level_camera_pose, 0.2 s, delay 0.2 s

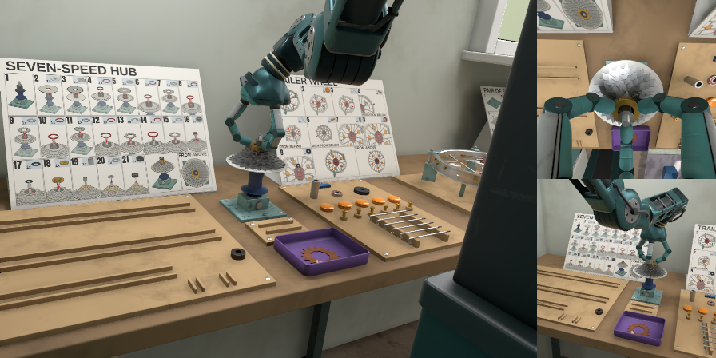R 8 235 900, 0 100 0, 100 0 2, 34, tips 0 -26 136, 22 13 136, -21 12 136. Base. Camera 367, 4 32 95, 99 -11 0
R502559475500600500600500502034t500500500i500500500m500500500 B500500500

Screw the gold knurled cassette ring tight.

R502559475500600500575500434019t500502499i496498498m504497498
